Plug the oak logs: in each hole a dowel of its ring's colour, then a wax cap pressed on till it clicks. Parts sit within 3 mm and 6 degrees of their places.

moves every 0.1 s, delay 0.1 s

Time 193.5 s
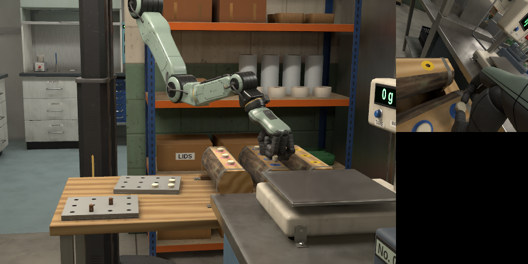C510 R559596636500600500568500426008t522536630i524572630m508553581r487550572e485550724

R500505500
R500504500
R500504500
R500504500
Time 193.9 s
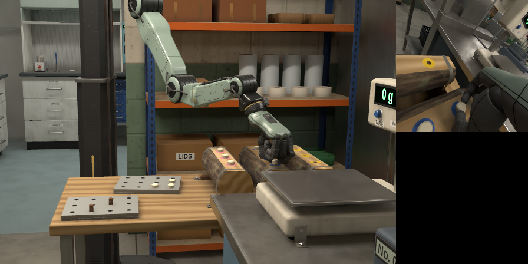C510 R559598636500600500568500426008t522536630i524572631m508553581r487550572e485551725

R500504500
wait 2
Rt500502499i500498499m500500501
R500500500t500501500i500499500m500500501
R500499500t500499500i500501500m500500499
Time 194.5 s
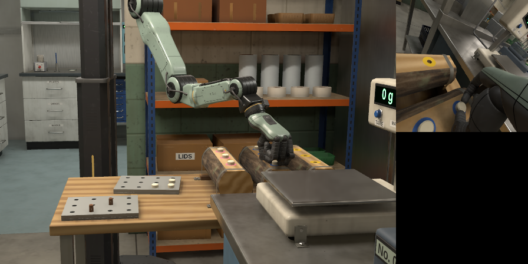C510 R559599636500600500568500426008t522536629i524572631m508553582r487550572e485551725

R500497500m500500499
R500493500t500499500i500501500
R500490500t500499500i500501500
R500492500t500496500i499503500
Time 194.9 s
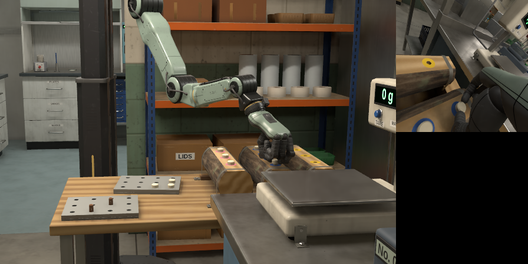C510 R559597636500600500568500426010t522534630i524574631m508553581r487550572e485550724

R500495500
Rt500499500i500504500m500500503r500499502
Rt500502499m500500506r500499505
Rt500503499m500500506r500499505
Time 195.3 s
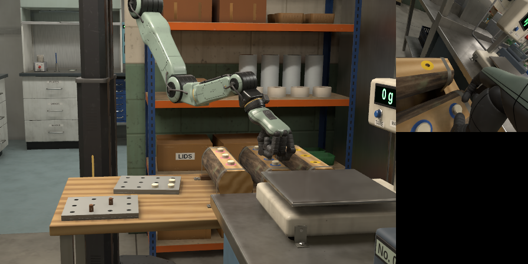C510 R559595636500600500568500426014t522532629i523578631m508552584r487549575e485550724

Rm500500505r500499504
Rt500502500i500498500r500499503
Rt500505500i500495500
Ri500495500
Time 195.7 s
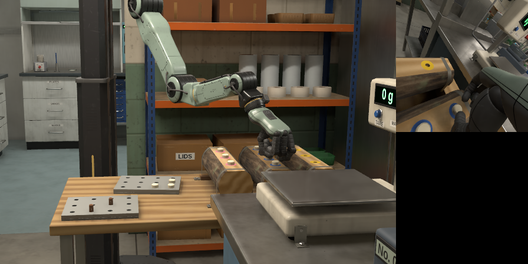C510 R559595636500600500568500426010t522535629i524576631m508552589r487548580e485550724

Ri501495500
Rt500502500i501495500
Ri501495500
Rt500502500i500496500
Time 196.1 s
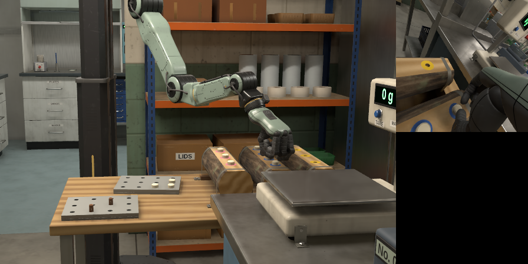C510 R559595636500600500568500426003t523539629i525570631m508552589r487548580e485550724

Rt500503500
Rt500504500
Rt500504500
Rt500501499i500498499
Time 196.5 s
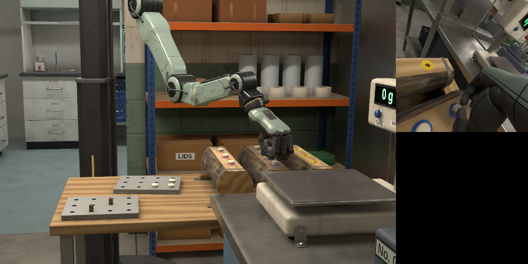C510 R559595636500600500568500426000t523543629i524568631m508552589r487548580e485550724

Rt500502498i501496498m500500498r500501497
R500501500t500502500i500500499m500500501r500501500
Rt500501500i500499500m499500500r499500500
R500501500t500501501i500502501m499500501r500500502
R500501500i500501501
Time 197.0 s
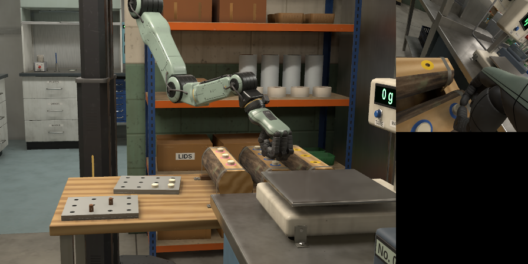C510 R559596636500600500568500426000t523545628i525566630m508552589r486549579e485550724

R500502500m500500501
R500507501
R499512501
R499515501500500500500
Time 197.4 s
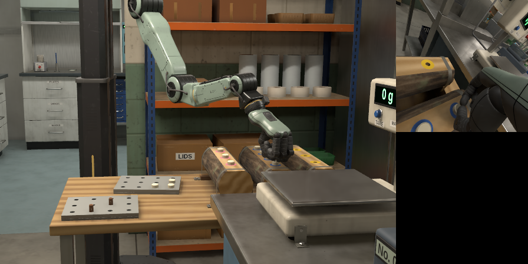C510 R559597636500600500567500426000t523546628i525566630m508552590r487549580e485550724

R499518501
R499518501t500499501i499502502
Rt500501501i500499501m500500498r500500498
Rt500503500m500499496r500500496
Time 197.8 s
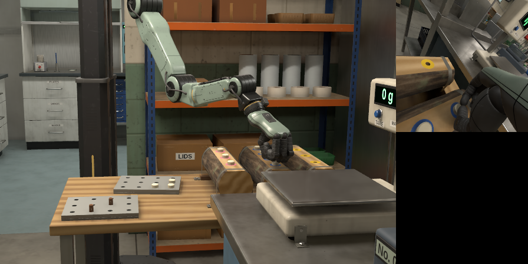C510 R559597636501600499567498426000t522545627i525566628m508552590r487549580e485550724

Ri500499501
R499515502m500500497r500500497
R499505502t500497502i499504502m500500499r500500499
R499493502t500488504i498513503m500501502r500500502
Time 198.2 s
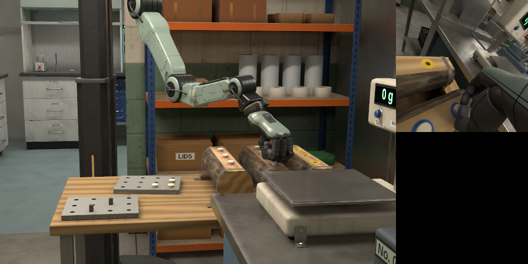C510 R559598636501600499567499426000t522547626i525565628m508552585r487549576e485550724

R498483502t500483503i497518503m500500503r500499504
R494476503t500485503i498515501
R477479509t500491501m500500502r500500502
R461485514t500496499
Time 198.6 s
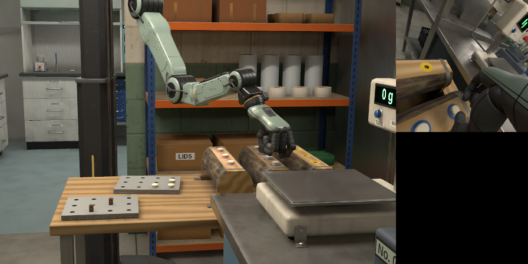C510 R557590637500600500568499426018t522530630i523584631m508552588r487548579e483553726

R452493517500499500500
R449498519t500500499
R448502520
R449503520
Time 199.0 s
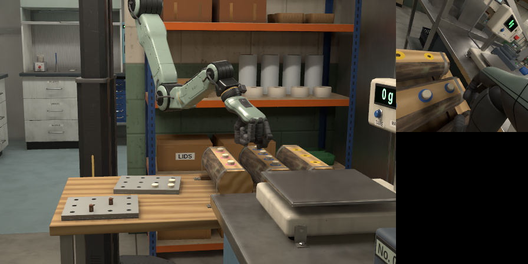C510 R536587645501600499568498427021t522528629i523585630m508552589r487548580e470562736

R449505519501499501500
R448506519
R448508519
R449511519
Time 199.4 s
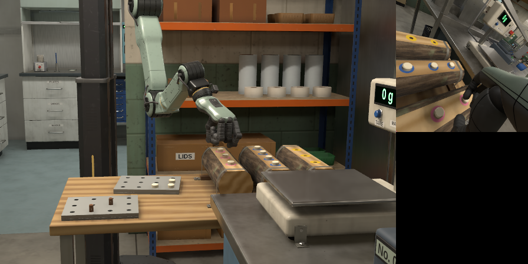C510 R513589654501600499569499427021t522528629i523585630m508552589r487548580e458569747

R450514519501499500500
R452517518
R454523517501499501500
R457529516
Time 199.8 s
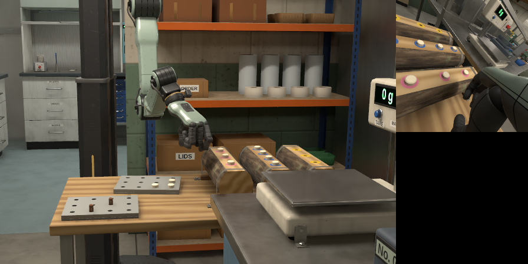C510 R492596662501600499570498428021t522528629i523585630m508552589r487548580e450573760

R465536514
R474541511
R485536506
R494526502
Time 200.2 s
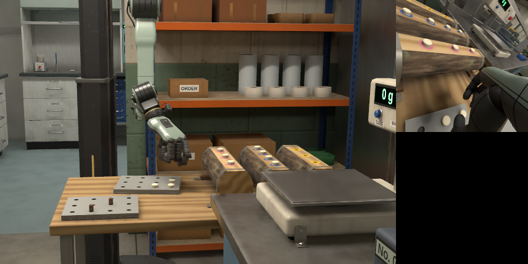C510 R478612668501600500570499428021t522528629i523585630m508552589r487548580e447574770

R498514500
hold
hold
hold
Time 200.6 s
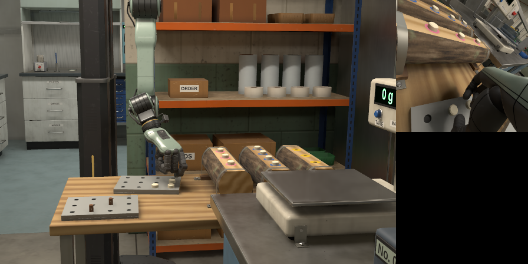C510 R477617668500600500570500428021t522528629i523585630m508552589r487548580e447574771

R503509503t500503500i500497500
R504518505t500505500i500495500
R503517504
R501511501i501495500
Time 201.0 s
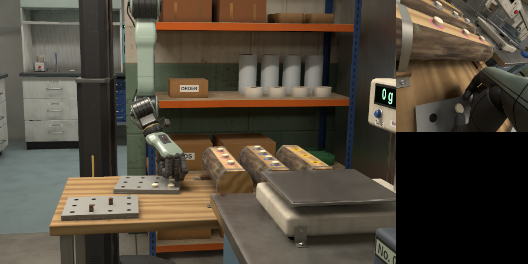C510 R478623669500600500570500428015t522532629i523581630m508552589r487548580e447574773

R500506500i501495500
Rt500501500i501495500
Rt500502500i500496501
Rt500503500i500496501
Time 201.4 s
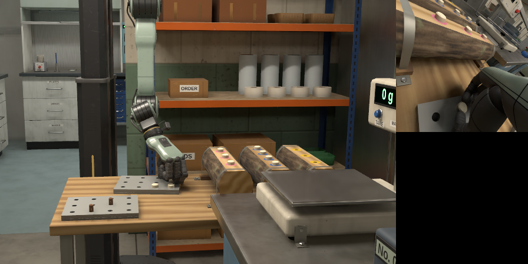C510 R478624669500600500570499428010t522534629i524575630m508552589r487548580e447574773

Rt500504500i500496501
Rt500500499i500499500
Rt500502499i500498499m500500498r500500498
Rt500502498m500500496r500500496
R499500500t501504499i501497499
R499494500m500500496r500500496
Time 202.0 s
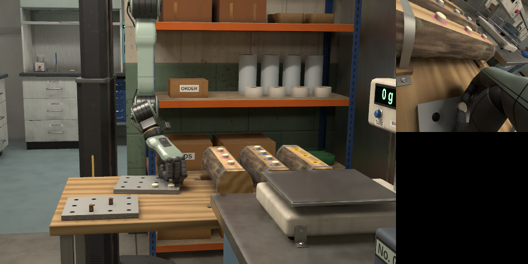C510 R478624669500600500570499428007t522536628i524573630m508552586r487548577e447574773

R500486500i500496499m500500496r500500497
R503473500i500496499m500500496r500500497
R507463501m500500496r500501497
R516459503
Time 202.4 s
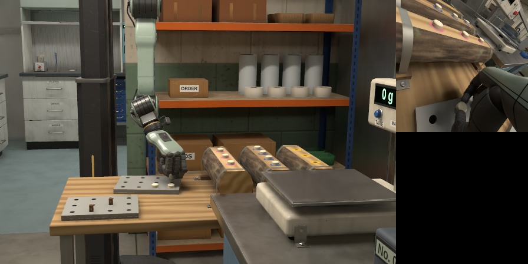C510 R479615669500600499570499428007t523536629i524573630m508552581r487549573e447574771

R526459506501499500500m500501497r500501498
R534463507
R540470508r500501498
R545477510
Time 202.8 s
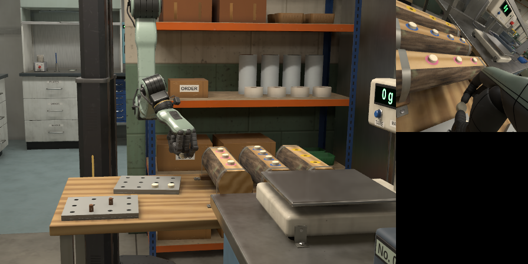C510 R491598672500600500570500429008t523536629i524573631m508553578r487550570e449574767

R547481510
R548485511
R550488510500499499500
R550491510
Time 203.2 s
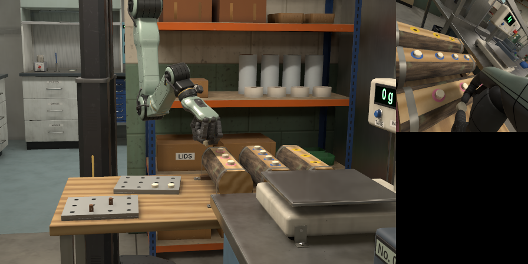C510 R512590676500600500570500429008t523536629i524573631m508553578r487551569e455573762

R550494511
R550496511
R550497511
R550497511
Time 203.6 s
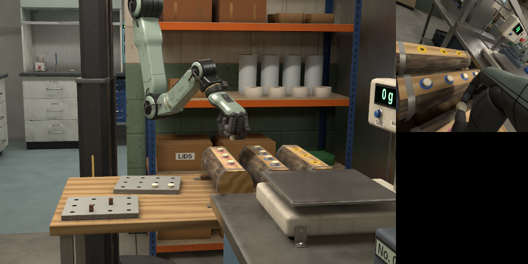C510 R535588681500600500571500429008t523536629i524573631m508553578r487551569e464571757

R550499511
R551500511500499499500
R551500511
R550499511
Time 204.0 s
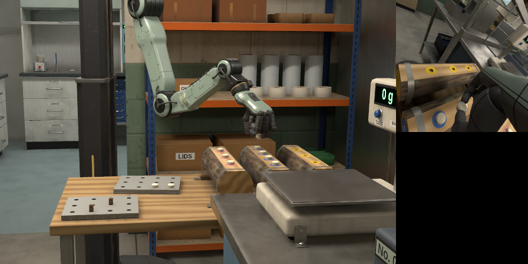C510 R558588685500600500571500430008t523536629i524573631m508553578r487551569e476567754

R550500510
R548505510
R543511509
R529515506
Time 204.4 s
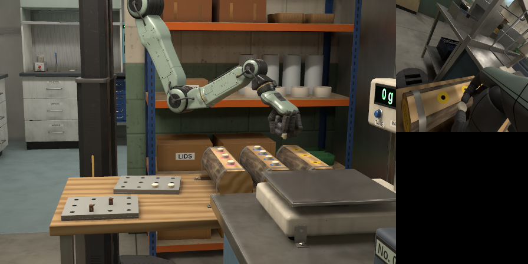C510 R579589690500600500571501430008t523536629i524573631m508553578r487551569e488562751

R515516503
R504511501
R500504500
hold
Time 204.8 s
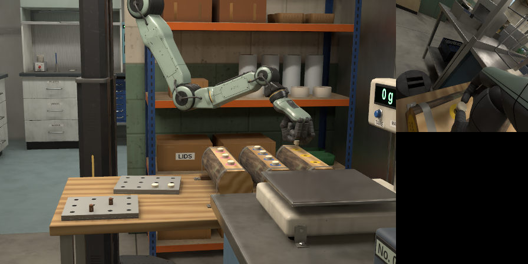C510 R586595691500600500571500430008t523536629i524573631m508553578r487551569e490561752

hold
R500503499
R499507499
R499507500
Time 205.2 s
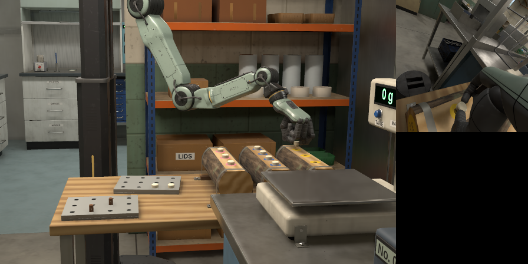C510 R586596691500600500571500430008t523536629i524573631m508553578r487551569e489561752

R500505500t499503499i501496498
R500504500
R500505500
R500505500
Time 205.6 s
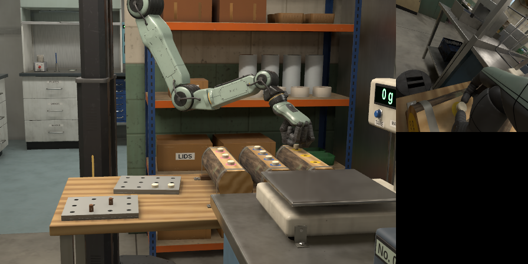C510 R586598691501600500571500430008t522536629i524573630m508553578r487551569e489562752

R499504500
hold
hold
R500500500i500497499
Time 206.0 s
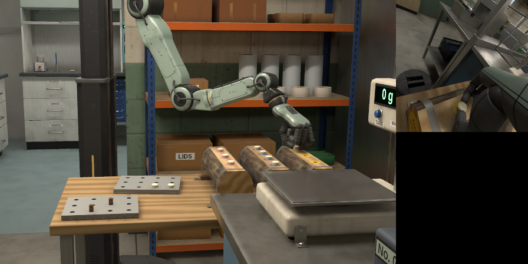C510 R585599691501600500571500430007t522536629i524573630m508553578r487551569e489562752

R500499500t500501500i500499500
R500498500t500499500i500501500
R500496500
R500493500t500499500
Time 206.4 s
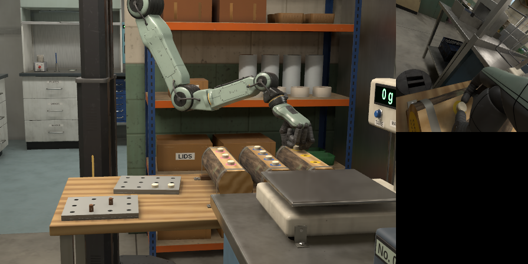C510 R585599691500600500571500430009t522535629i524574631m508553578r487551569e489562752

R500491500t500499500i500501500
R500493499t500497500i500503500
R500495499
R500497499i499503500m500499503r500499503
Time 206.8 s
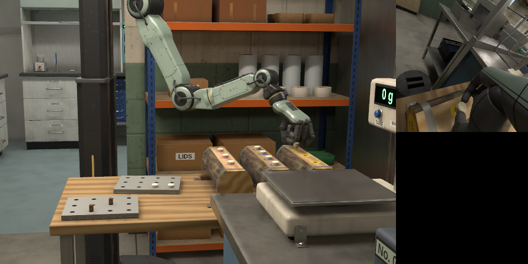C510 R585596691501600500571500430012t522533629i524576630m508553578r487551569e489561752

Rt500501500m500499507r500499506
Rm500500507r500499507
Ri500501500m500500507r500499506
R500500500t500502500i500498500m500500506r500499505
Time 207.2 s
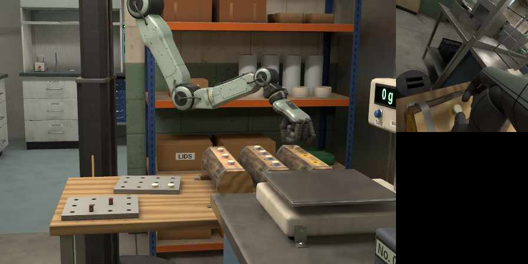C510 R585595691501600500571500430013t522533629i523578631m508552585r487549576e489561752

R500501500t501505500i501495500m500500504
hold
R500501500i500495500
R500502500t500502499i500495500
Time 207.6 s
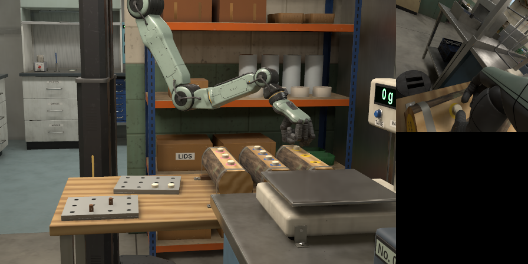C510 R585595691501600500571500430006t522537629i524574631m508552590r487548580e489561752

Ri501495500
R499502500t500502500i501496500
R499507500t500503500
R500512500t500504500i500499500
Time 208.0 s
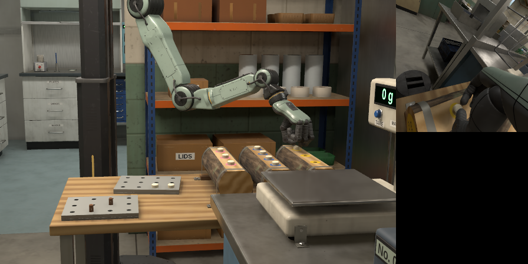C510 R585596691501600500571500430001t522540629i525568631m508552590r487548580e489561752

R499515501500500501500t500504500
R499518501t500503501
R499518501t500498501
Rt501500501i500499501m500500497r500500497
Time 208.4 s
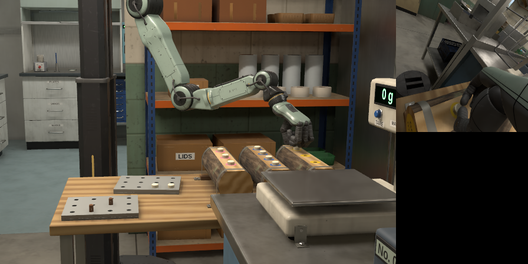C510 R586598690502600499571498430000t522544627i525567628m508552590r487548580e489561752

Rm500499496r500500496
Rt501501501m500500496
R498514502m500500497r500500497
R499505502t501497502i499504502m500500499r500500499
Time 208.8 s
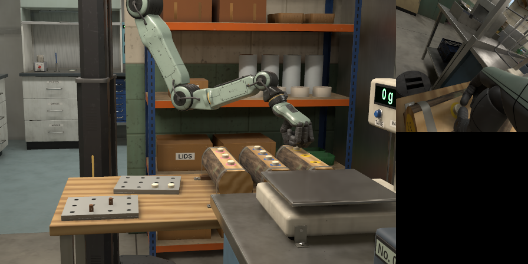C510 R586598690502600500571499430000t522543626i525566628m508552585r487548576e489561752

R498493502t501490504i498512503m500500503r500500503
R497483501t500487503i497517503m500500503r500500505
R493476499t500488503i498514501m500500503
R477479493t500493501m500500502
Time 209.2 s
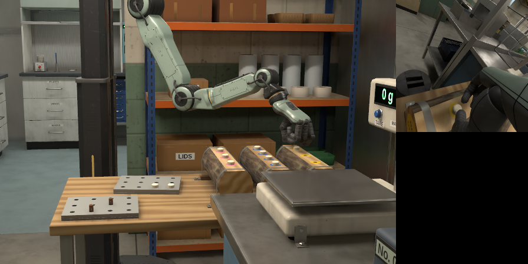C510 R585593691500600500571500430014t522533629i523580631m508552587r487548579e489561751

R461485487t500497499
R451493485
R448497484
R447500484
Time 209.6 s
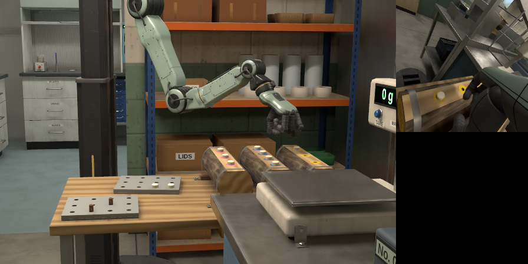C510 R567587685501600500571499430021t522528629i523585630m508552589r487548580e478566752

R447501484
R448502484
R448502484
R448502484
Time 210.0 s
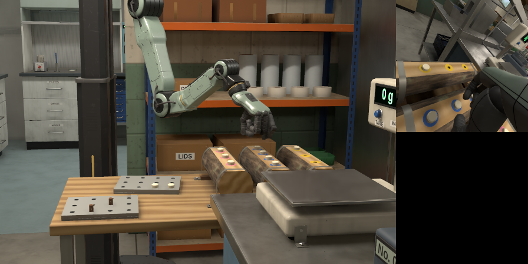C510 R544588678501600500571499430021t522528629i523585630m508552589r487548580e466570754

R448503484
R448504483500501501500
R448505484
R449506484
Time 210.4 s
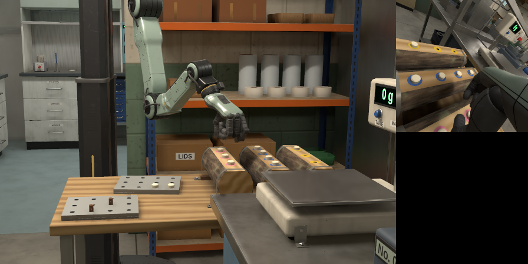C510 R521589671501600500571499430021t522528629i523585630m508552589r487548580e458572756

R449507484
R449508484
R449510484
R450513484
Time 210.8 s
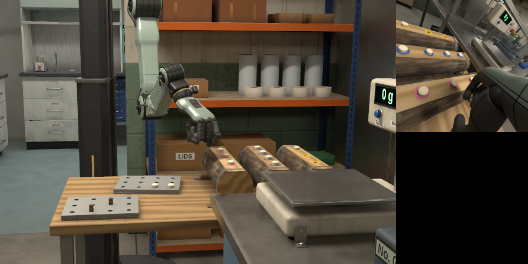C510 R498592664501600500571499430021t522528629i523585630m508552589r487548580e452572757

R451516485
R452520485
R455524486
R461531488500501501500
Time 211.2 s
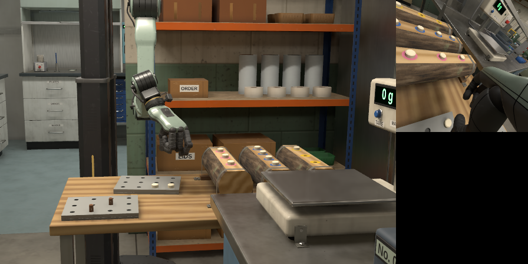C510 R476600657501600500571499430021t522528629i523585630m508552589r487548580e447572756

R469536491
R481533494
R492525498
R498513500
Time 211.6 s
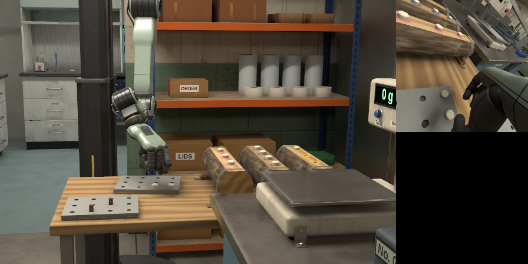C510 R464614654500600500570500429021t522528629i523585630m508552589r487548580e445572756

R500504500
hold
hold
R502509503t500502500i500498500
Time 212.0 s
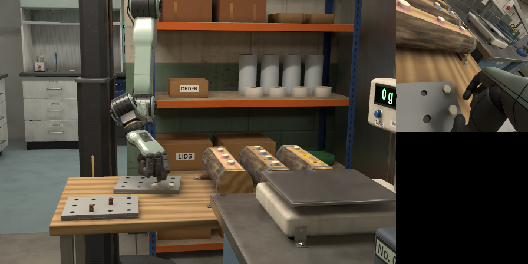C510 R464617654500600500570500429021t522528629i523585630m508552589r487548580e445572757

R504518505t500505500i500495500
R503518504
R501512501i501495500
R500507500i501495500
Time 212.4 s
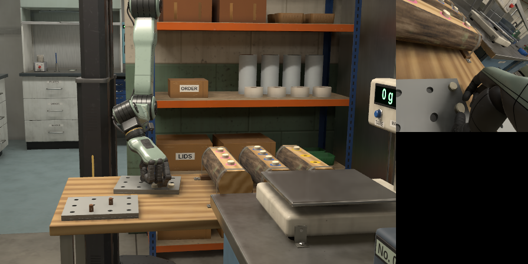C510 R465624655500600500570500429013t522533629i523579631m508552589r487548580e445573759

Rt500501500i501495500
Rt500502500i500495500
Rt500503500i500496500
Rt500504500i500496501
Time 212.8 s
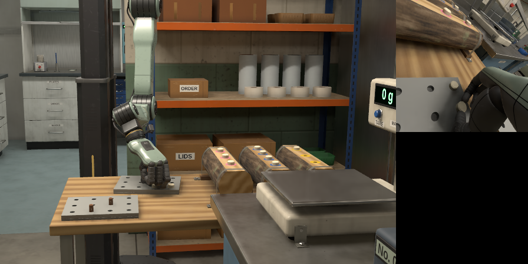C510 R465624655500600500570500429008t522535629i524573630m508552589r487548580e445573759

Rt500500499i500499500
Rt500502499i500498499m500500497r500500497
Rm500500496r500500496
R500499500t501504499i501497499m500500496
R500494500m500500496r500500497
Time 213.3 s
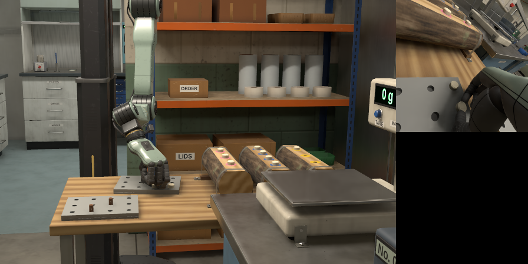C510 R465624655500600500570500429007t522536629i524573630m508552586r487548576e445573759

R501485500i501496499m500500496r500500497
R504473501t500503499i500497499m500500496r500500497
R510464501t500502499m500501497r500501497
R520461502i500498499m500501499
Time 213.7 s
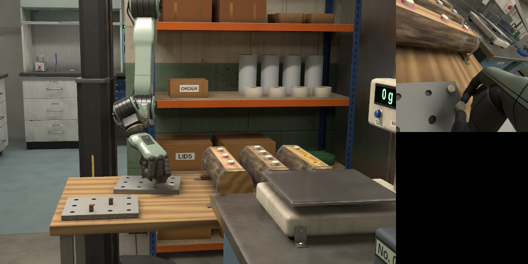C510 R466615655500600500570500429007t522536629i524573630m508552581r487549573e446572758

R530462503m500500501r500501500
R539467504
R544473505i501497499
R547479506t500503499i501496499m500501499r500500499
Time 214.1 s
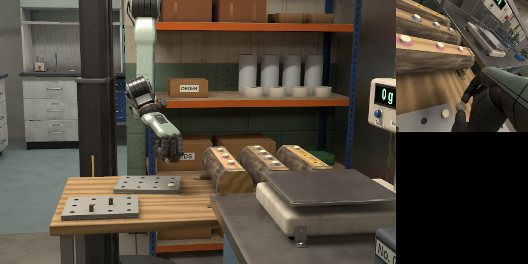C510 R481600657499600500570500429007t522536629i524573630m508552581r487550572e449572755

R549483506500499499500m500501498r500501498
R550486506
R550488506m500500498
R551491506r500500499
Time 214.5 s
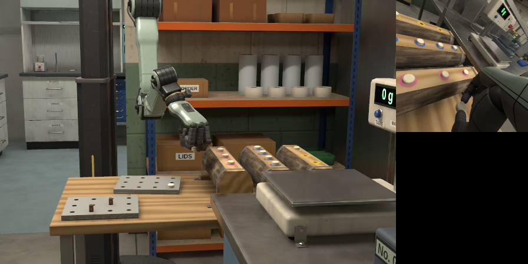C510 R502592659499600500571500429008t522536629i524573631m508553579r487551570e456571752

R551492506
R551494506
R551494506
R551495506
